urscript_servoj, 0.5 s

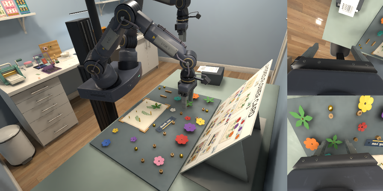R joints -12 50 -19 81 -7 51 20, 558 -208 34, 0 0 -100, -28 -96 0, 62. L joints -22 23 -9 89 -17 73 19, 469 162 228, 0 0 -100, 0 -100 0, 110. Torso joints 503. Base. Camera 653 -888 522, -37 76 -53, 92 36 -13
servoj([-0.2084, 0.8770, -0.3305, 1.4062, -0.1296, 0.8862, 0.3542]) # right
rq_move(112) # right
servoj([-0.3868, 0.4089, -0.1606, 1.5572, -0.2899, 1.2767, 0.3346]) # left
rq_move(0) # left
set_torso([0.503])
set_base([0.000, 0.000, 0.0000])

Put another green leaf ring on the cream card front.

servoj([-0.2067, 0.8785, -0.3300, 1.4021, -0.1291, 0.8890, 0.3530]) # right
rq_move(144) # right
